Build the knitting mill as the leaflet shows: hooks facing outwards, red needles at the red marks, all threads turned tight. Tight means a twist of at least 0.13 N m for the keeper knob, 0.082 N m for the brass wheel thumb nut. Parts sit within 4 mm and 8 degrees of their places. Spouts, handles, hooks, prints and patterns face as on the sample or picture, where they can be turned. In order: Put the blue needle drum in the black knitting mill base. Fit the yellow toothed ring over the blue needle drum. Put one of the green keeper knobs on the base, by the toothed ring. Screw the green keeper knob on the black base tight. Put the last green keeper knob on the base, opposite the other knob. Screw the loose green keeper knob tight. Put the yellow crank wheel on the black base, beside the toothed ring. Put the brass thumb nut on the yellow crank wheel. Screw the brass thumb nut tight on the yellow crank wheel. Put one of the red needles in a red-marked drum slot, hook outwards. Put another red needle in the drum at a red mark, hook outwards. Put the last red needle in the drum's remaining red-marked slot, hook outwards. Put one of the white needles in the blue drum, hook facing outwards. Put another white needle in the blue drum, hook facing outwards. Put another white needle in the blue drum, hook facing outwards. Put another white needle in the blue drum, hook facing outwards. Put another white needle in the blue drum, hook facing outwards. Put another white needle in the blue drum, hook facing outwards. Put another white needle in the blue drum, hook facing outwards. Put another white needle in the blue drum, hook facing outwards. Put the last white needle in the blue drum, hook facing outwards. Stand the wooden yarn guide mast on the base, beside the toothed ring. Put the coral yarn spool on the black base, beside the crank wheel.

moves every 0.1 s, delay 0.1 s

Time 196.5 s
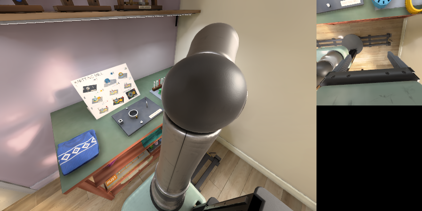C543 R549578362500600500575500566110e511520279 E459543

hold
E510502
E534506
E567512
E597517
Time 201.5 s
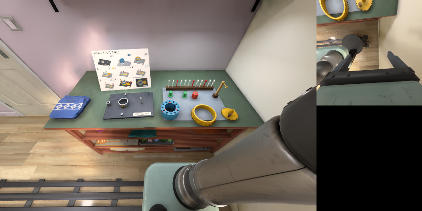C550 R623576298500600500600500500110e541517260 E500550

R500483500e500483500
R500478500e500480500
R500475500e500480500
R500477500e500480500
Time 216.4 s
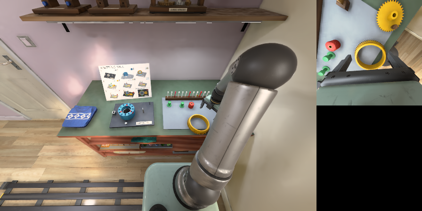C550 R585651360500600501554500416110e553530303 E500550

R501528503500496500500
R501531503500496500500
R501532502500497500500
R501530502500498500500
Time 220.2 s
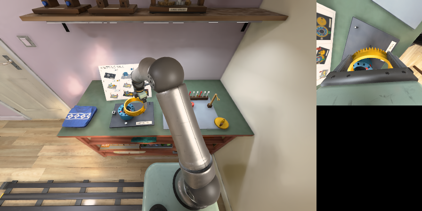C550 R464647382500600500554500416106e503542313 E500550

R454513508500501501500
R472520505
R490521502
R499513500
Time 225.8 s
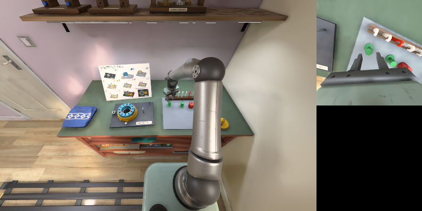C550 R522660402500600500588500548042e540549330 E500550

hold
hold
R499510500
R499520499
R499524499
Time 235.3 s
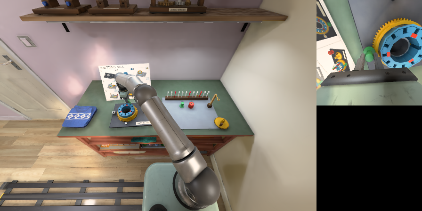C550 R433665401500600500493500400026e484579331 E500550

hold
hold
R500501500500492500500
R500501501500473500500
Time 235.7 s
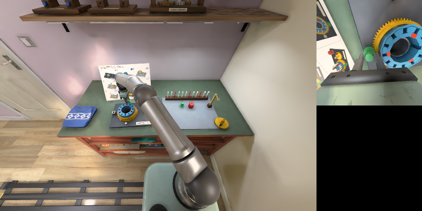C550 R433665401500600500493500400033e484579331 E500550

R500501501500456500500
R500500500500449500500
R500500500500447500500
R500500500500447499500
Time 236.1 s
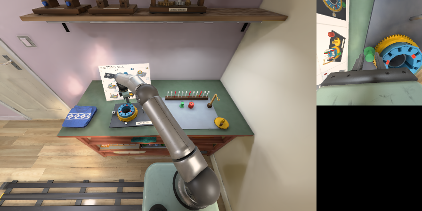C550 R433665401500600500548500412033e486579333 E500550

R500500500500447499500
R500500500500447500500
R501500500500447500500
R500500500500447500500
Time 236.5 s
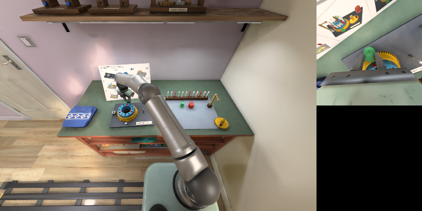C550 R433665401500600500597500474033e489580335 E500550

R499500500500447500500
R500500500500447500500
R500500500500447500500
R500500500499447500500
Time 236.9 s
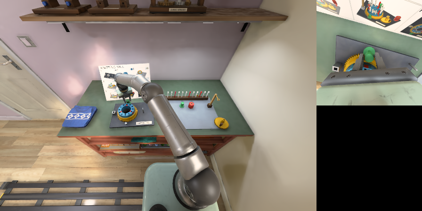C550 R433665401500600501585500552033e492581337 E500550

R500501500500447500500e508506508
R500501501500447500500
R500500500500447500500
R500500500500447500500
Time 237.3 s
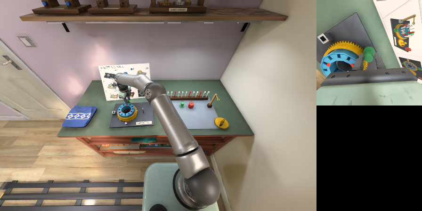C550 R433665401500600500521500598033e495583339 E500550

R500500499500447500500
R500500500500447500500
R500500500500447500500
R500500500500447500500
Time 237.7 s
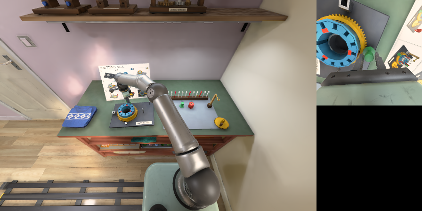C550 R433665401500600500444500583033e497585341 E500550

R500500500500447500500
R500500500500447500500
R500500500500448500500e508508505
R500500500500450500500
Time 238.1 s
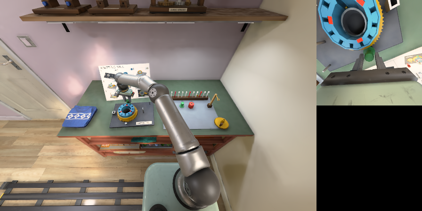C550 R433665401500600500401500517033e499587343 E500550

R500501500500459500500
R500500500500478500500
hold
hold
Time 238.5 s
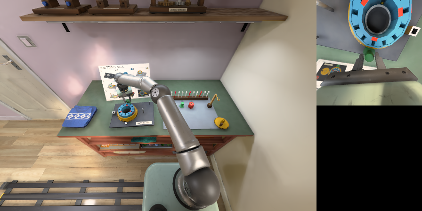C550 R433665401500600500408500460033e501589344 E500550

hold
R499500500500500500490
hold
hold
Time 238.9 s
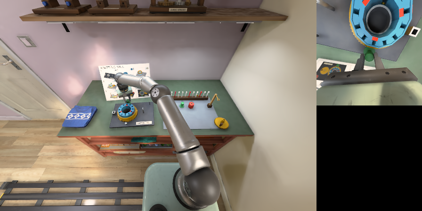C550 R433665401500600500408500460026e500589344 E500550

hold
R500500500500508500500
R500500500500528500496
R500500499500544500500
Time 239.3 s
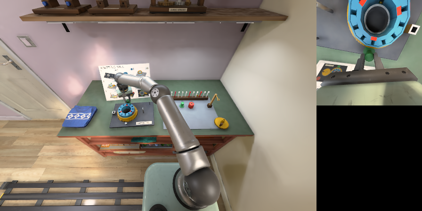C550 R433665401500600500405500470026e500589344 E500550

R500500499500550500500
R499500499500552500500
R499500499501553500500
R499500499501553500500
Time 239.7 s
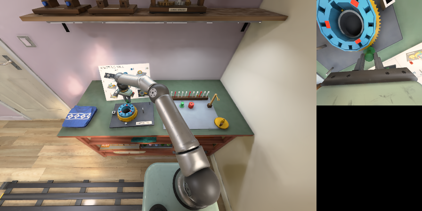C550 R433665401500600500411500545026e499587342 E500550

R499500499501553500500
R499500500501553500500
R498500500500553500500
R498500500500553500500
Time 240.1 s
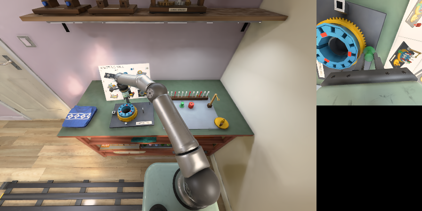C550 R433665401500600500471500596026e496584341 E500550

R498501500501553500500e496497497
R498501500501553500500
R498501501500553500500
R498501501500553500500
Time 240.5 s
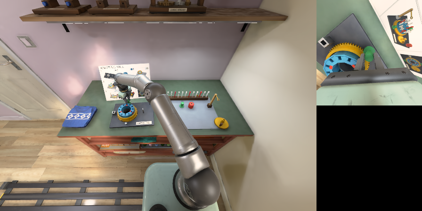C550 R433665401500600500549500587026e494582339 E500550

R498501501501553500500
R499501501500553500500
R499501501500553500500
R499501501500553499500
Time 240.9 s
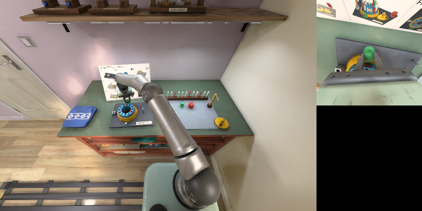C550 R433665401500600500597500525026e491581337 E500550

R499501501500553499500
R499501501500553500500
R500501501500553499500
R500501501500553499500
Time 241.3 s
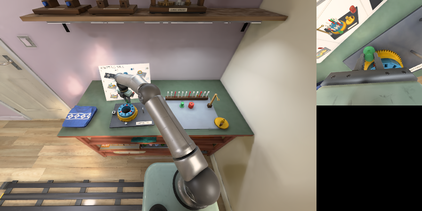C550 R433665401500600500585500447026e488580335 E500550

R500501501500553499500
R500501501500552499500e495502497
R500501501500551500500
R500501500500542500500
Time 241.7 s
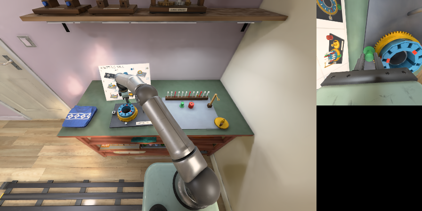C550 R433665401500600500521500402026e485580332 E500550

R500501500500522500500
hold
hold
R500501500499500500510
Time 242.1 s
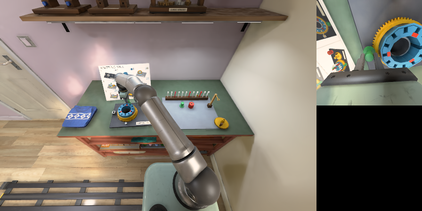C550 R433665401500600500493500400026e484579331 E500550

R500501500499500500507
R501500500500499500500
R501499500501483500500
R500500501500462500500
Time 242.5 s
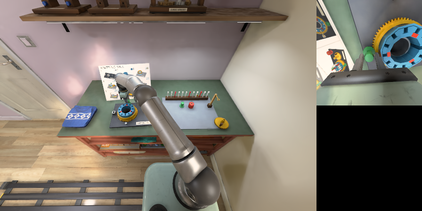C550 R433665401500600500496500400033e484580332 E500550

R500500500500451500500
R500500500500448500500
R500499500500447500500
R500501500500447500500
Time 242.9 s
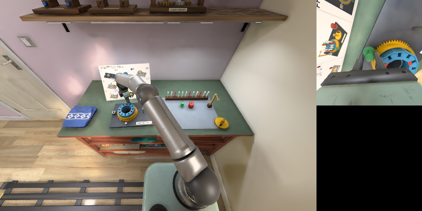C550 R433665401500600500565500424033e486580333 E500550

R500500500500447500500
R500499500500447500500
R500500500500447500500
R500500500500447500500
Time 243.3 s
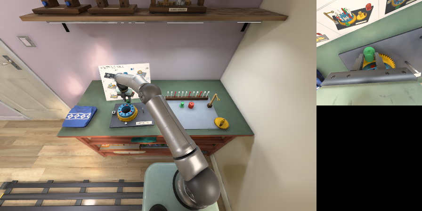C550 R433665401500600500600500494033e489580335 E500550

R500500500500447500500
R500500500500447500500
R500500500500447500500e509504507
R500501500500447500500
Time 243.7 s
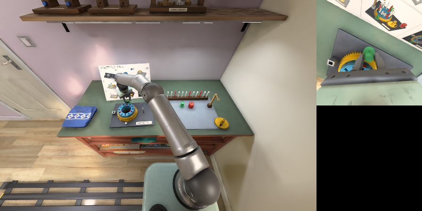C550 R433665401500600500573500568033e492581337 E500550

R501501500500447500500
R500500500500447500500
R500500500500447500500
R500500500500447500500
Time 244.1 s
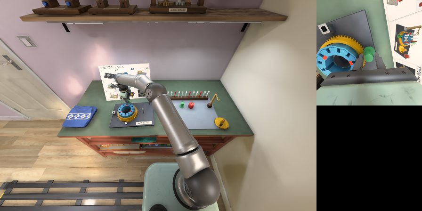C550 R433666401500600500501500600033e495583340 E500550

R500500500500447500500
R500500500500447500500
R499500500500447500500
R500500500500447500500
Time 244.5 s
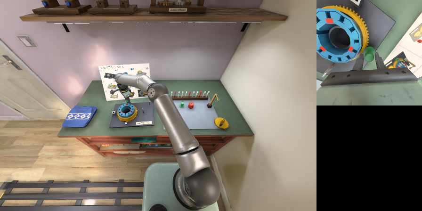C550 R433666401500600500428500570033e497585341 E500550

R501500500500447500500e508507505
R500500500500447500500
R500500500500449500500
R500500500500452500500
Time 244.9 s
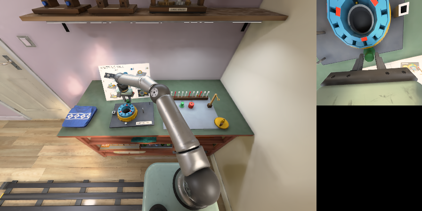C550 R433665401500600500400500497033e500587343 E500550

R500500500500468500500
R500500500500488500500
hold
R500500500
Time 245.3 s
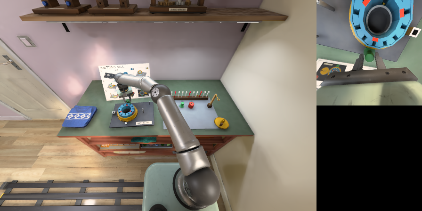C550 R433665401500600500408500460033e501589344 E500550

R499500500500500500490
hold
R500500500500501500500
R500500500500517501500
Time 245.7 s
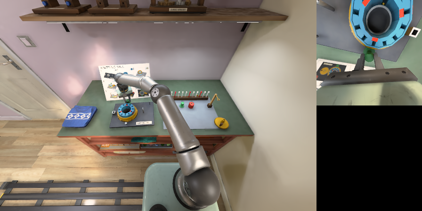C550 R433665401500600500408500460026e500589344 E500550

R500500500500538500496
R500500500500549500500
R499500500500552500500
R499500500500553500500
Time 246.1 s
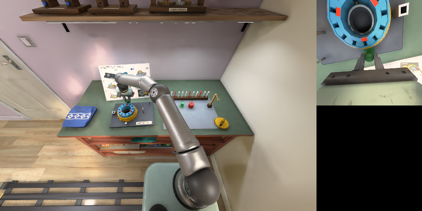C550 R433665401500600500401500516026e499587343 E500550

R499500500501553500500e498496498
R499500500500553500500
R499500500500553500500
R499500500501553500500
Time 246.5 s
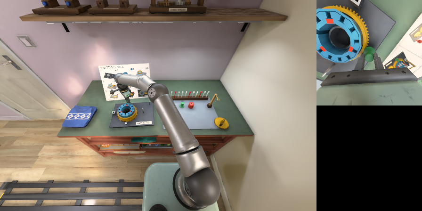C550 R433665401500600500444500583026e498585342 E500550

R499500500500553500500
R499501500500553500500
R499501500501553500500
R499501500500553500500
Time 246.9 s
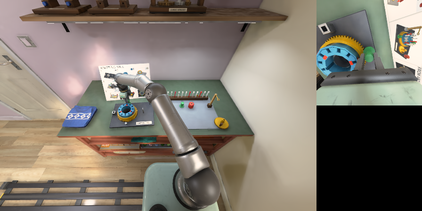C550 R433665401500600500521500598026e495583340 E500550

R499501500500553500500
R499501500501553500500
R499501500500553500500
R499501500500553500500
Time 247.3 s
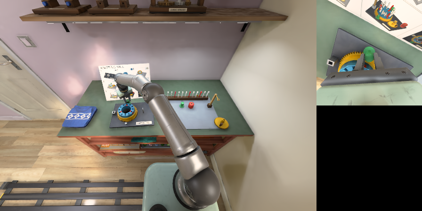C550 R433665401500600500585500552026e492582337 E500550

R499501500500553500500
R499501500500553500500e495500497
R499501500500552499500
R499501500500552500500
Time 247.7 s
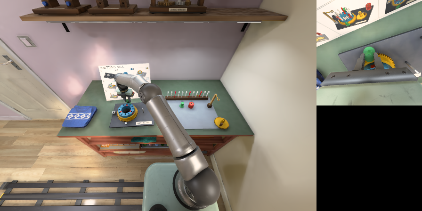C550 R433665401500600500597500474026e489581336 E500550

R499501500500553500500
R499501500500553500500
R499501500500553500500
R499501500500552500500
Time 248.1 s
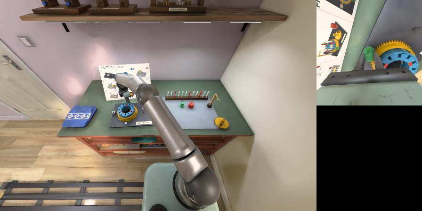C550 R433665401500600500549500413026e486580333 E500550

R499501500500548500500
R499501500500532500500
hold
R499501500500502500500
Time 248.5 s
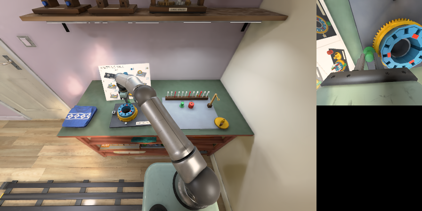C550 R433665401500600500493500400026e483580331 E500550

hold
R500500500500500500500
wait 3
R500500500500499500510
R500500500500500500507
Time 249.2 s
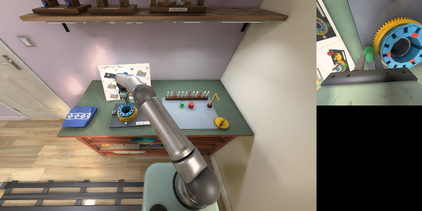C550 R433665401500600500492500400026e483579331 E500550

R500500500500500500500
hold
hold
R500501500500486500500
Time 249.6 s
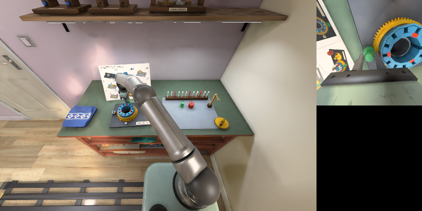C550 R433665401500600500492500400033e483579331 E500550

R500501500499466500500
R500500500499453500500
R500500500500448500500
R499500500501447500500
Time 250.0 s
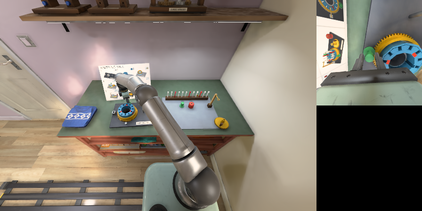C550 R433665401500600499544499410033e485580332 E500550

R500500501500447500500
R500500500500447500500
R500500500500447500500
R500499500500447500500
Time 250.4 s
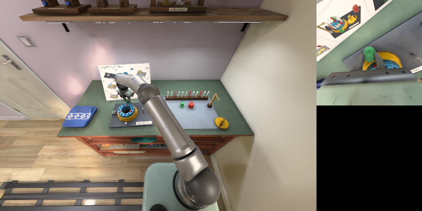C550 R433666401500600500596500470033e487580334 E500550

R500500500500447500500
R500501500500447500500
R500500500500447500500
R500500500500447500500
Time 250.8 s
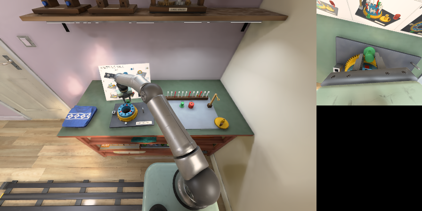C550 R433666401500600500587500549033e490581336 E500550

R501500500500447500500
R500501500500447500500e509506508
R500500500500447500500
R500500500500447500500
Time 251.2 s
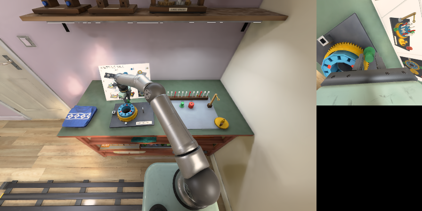C550 R433666401500600500525500597033e494582339 E500550

R500500500500447500500
R500500500500447500500
R500500500500447500500
R500500500500447500500
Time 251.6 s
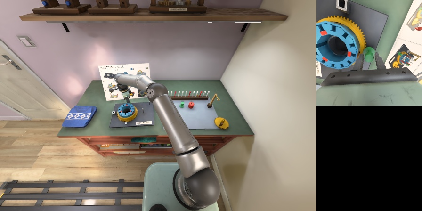C550 R433665401500600500447500585033e497584341 E500550

R500500500500447500500
R500500500500447500500
R500500500500447500500
R500500500500448500500
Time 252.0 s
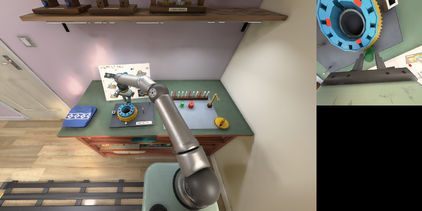C550 R433666401500600500402500521033e498586342 E500550

R500500500500450500500
R500500500500464500500
R500501500500484501500
hold
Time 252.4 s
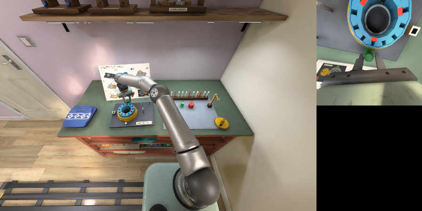C550 R433665401500600500408500460033e500588343 E500550

R500500500
Re501503502
hold
R500500500500500500490
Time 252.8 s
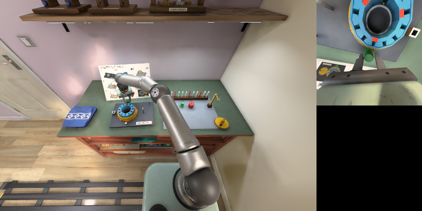C550 R433665401499600500409499459033e500588344 E500550

hold
hold
hold
R499500500500505500496
R500500500500524499500
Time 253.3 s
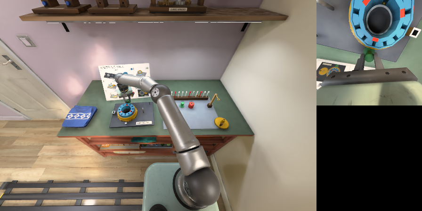C550 R433666401499600500409499459026e501589344 E500550

R500500500500543499500
R500500500500552499500
R500500500500554499500
R500500500500554499500
